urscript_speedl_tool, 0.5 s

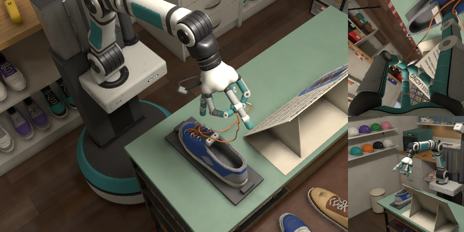R 91 825 588, 38 82 -42, 75 0 66, 3, tips 0 -9 133, 102 -33 138, 7 9 133, -6 6 133, -95 -31 143. Base. Camera 1114, -7 81 58, 100 8 0

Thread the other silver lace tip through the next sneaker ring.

speedl(in_tool([-0.001, -0.001, -0.002, 0.00, 0.00, 0.00]), a=5)
rq_move(254)
set_thumb([0.000, 0.000, 0.000])
set_index([-0.008, 0.002, 0.005])
set_middle([0.000, 0.000, 0.000])
set_ring([0.000, 0.000, 0.000])
set_little([0.003, 0.000, 0.001])
set_base([0.000, 0.000, 0.000])
